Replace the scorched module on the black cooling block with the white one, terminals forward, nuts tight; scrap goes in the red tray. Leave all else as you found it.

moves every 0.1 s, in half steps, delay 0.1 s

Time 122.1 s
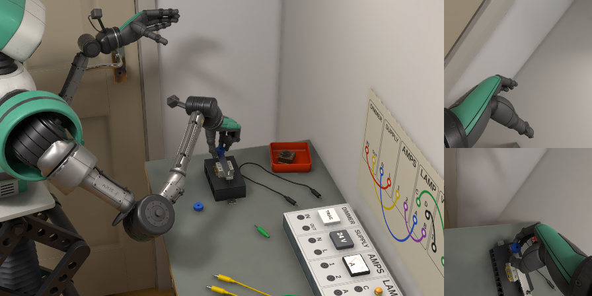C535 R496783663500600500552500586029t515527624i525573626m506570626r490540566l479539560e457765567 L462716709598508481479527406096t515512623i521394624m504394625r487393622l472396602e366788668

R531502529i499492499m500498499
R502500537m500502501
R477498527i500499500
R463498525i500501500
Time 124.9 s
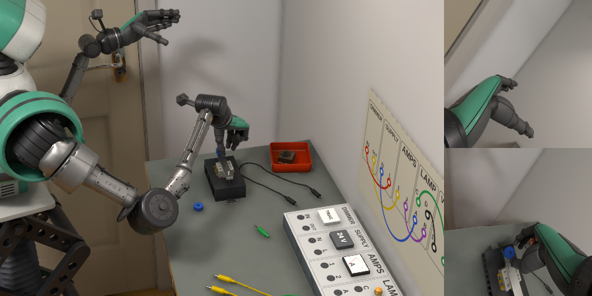C535 R500784667499600500552501585025t513526624i523566625m506566625r490540566l479539560e459763572 L462716709598508480479528406096t515512623i521394624m504394625r487393622l472396602e366788668

R457498523
R454498501t512503501i500501500
R457498477t517505501
R495498476t510504500
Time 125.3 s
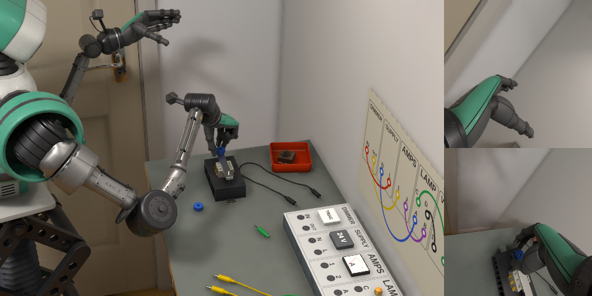C535 R492784668500600500552500585027t513525625i524567625m506567625r490540566l479539560e458765572 L462716709598508480479528406096t515512623i521394624m504394625r487393622l472396602e366788668

R533500490t500501500m500499500
R535502497t497499500m500496499
hold
hold
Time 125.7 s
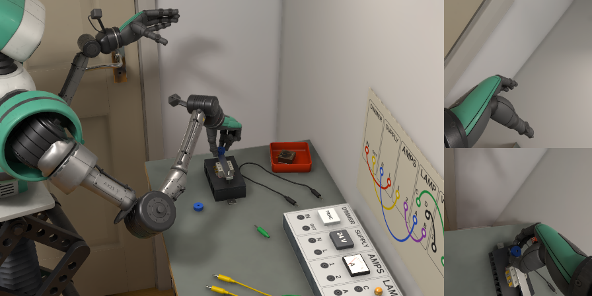C535 R496784666499600500552500585025t516527624i524567625m506567625r490540566l479539560e458765570 L462716709598508480479528406096t515512623i521394624m504394625r487393622l472396602e366788668

hold
Rm500501500
hold
R498500496
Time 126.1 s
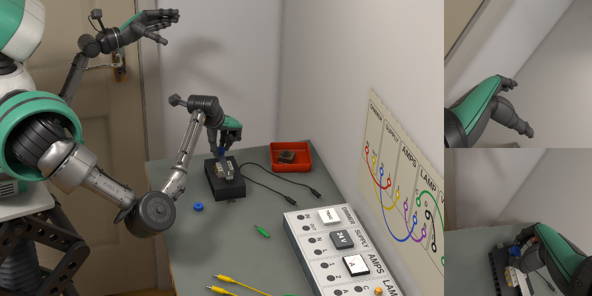C535 R496784666500600500552500585026t515526624i524567625m507567625r490540566l479539560e458765570 L462716709598508480479528406096t515512623i521394624m504394625r487393622l472396602e366788668

R492498487
R497498478
R513500472m500499500
R528500486m500496500
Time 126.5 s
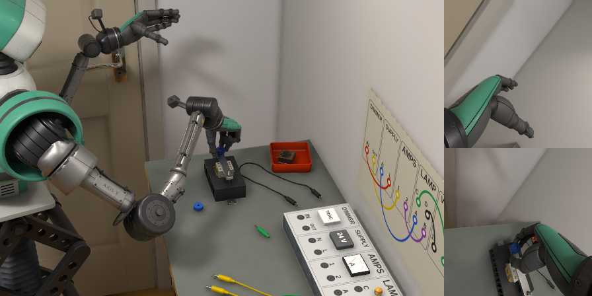C535 R495784663500600500552500585030t515526624i525573626m507570626r490540566l479539560e458765568 L462716709598508480479527406096t515512623i521394624m504394625r487393622l472396602e366788668

R539500515i498491499
R521500536i498491499m500499500
R489500532i500498500
R466500525i500501500m500501500
